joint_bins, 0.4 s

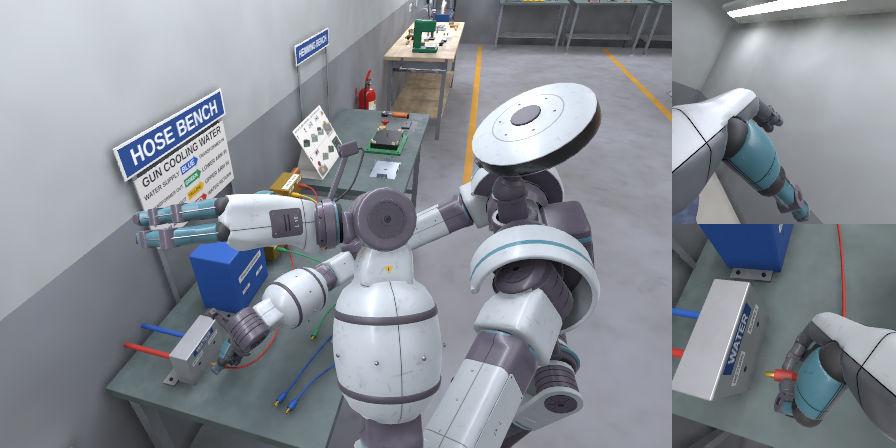R joints 79 -9 -69 64 26 -95 173, 799 273 56, 53 43 -73, -5 -85 -53, 2, tips 22 41 133, 27 71 135, 9 56 79. L joints 72 65 8 130 33 -92 94, 569 493 754, 95 -16 -29, -27 -87 -41, 119, tips 21 14 152, 30 -130 154, 6 -130 154. Torso joints 508. Base. Camera 255 886 1058, 23 -79 -57, -97 -26 -4

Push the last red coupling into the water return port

128 125 129 121 127 131 128 0 128 126 130 127 131 130 128 128 128 128 128 128 128 128 128 128 255 128 128 128 128 128 128 128 128 128 128 128 128 128
